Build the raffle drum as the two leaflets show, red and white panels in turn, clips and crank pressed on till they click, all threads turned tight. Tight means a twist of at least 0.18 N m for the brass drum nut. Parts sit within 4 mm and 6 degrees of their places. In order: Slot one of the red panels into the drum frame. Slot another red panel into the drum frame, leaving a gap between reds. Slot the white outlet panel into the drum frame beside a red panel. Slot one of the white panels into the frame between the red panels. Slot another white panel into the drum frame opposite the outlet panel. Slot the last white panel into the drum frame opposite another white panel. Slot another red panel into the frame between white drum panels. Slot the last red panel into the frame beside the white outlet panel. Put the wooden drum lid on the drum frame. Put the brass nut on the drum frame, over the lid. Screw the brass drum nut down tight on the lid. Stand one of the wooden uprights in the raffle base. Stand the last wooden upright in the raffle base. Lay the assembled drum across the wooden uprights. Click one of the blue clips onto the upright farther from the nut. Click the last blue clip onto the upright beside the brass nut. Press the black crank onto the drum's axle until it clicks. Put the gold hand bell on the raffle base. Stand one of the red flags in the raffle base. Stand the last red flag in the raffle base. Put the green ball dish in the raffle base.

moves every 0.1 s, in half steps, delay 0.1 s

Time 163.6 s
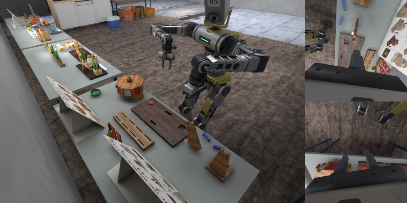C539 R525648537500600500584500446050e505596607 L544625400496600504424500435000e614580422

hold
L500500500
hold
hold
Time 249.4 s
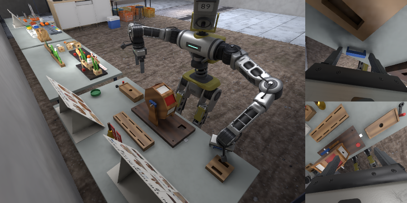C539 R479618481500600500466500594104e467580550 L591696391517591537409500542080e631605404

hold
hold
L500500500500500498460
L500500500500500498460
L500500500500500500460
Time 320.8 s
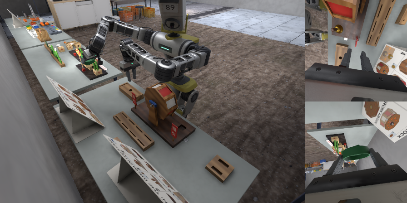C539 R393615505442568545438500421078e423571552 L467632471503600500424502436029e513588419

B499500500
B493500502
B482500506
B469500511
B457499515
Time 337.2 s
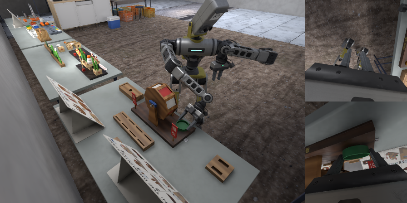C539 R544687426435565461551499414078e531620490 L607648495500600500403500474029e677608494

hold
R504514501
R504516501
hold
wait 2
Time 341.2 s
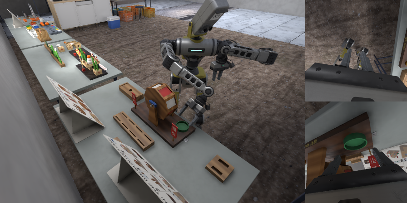C539 R546676429441574467547497412096e525611490 L607648495500600500403500474029e677608494

R487398533510516462500
R485398533510518462500
R484398535512518461500
R482398536514518463500
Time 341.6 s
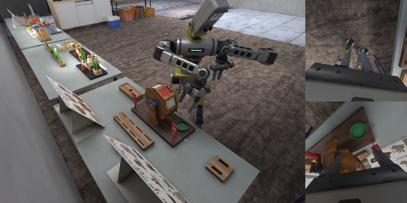C539 R544654435460589477534491406096e510598493 L606648495500600500403500474029e677608494

R480398536514520465500
R481400534514520465500
R481406534515520467500e470466525
R485418529513516471500e478462526
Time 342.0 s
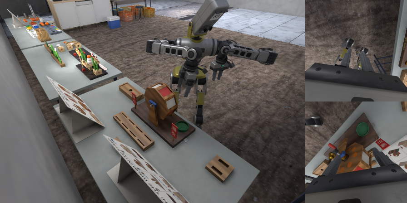C539 R540632443484598491519494402096e499590499 L607648495500600500403500474029e677608494

R489442520511512480500e489472518
R494466511508508488500
R497488505
hold
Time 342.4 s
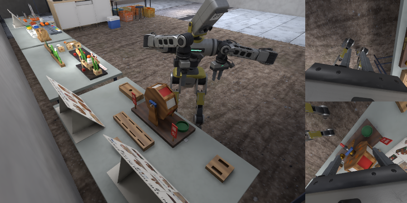C539 R537619448499600500509500400096e496585503 L606648495500600500403500474029e677608494

R500500500
hold
hold
hold
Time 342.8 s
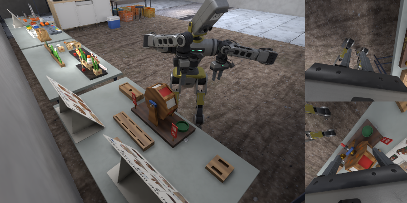C539 R537618448500600500508500400096e496584503 L607648495500600500403500474029e677608494

hold
hold
hold
hold
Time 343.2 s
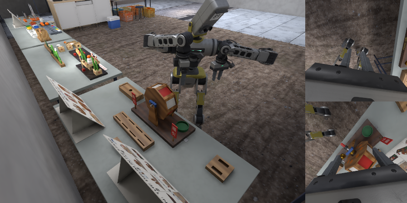C539 R537618448500600500508500400096e496584503 L606648495500600500403500474029e677608494

done
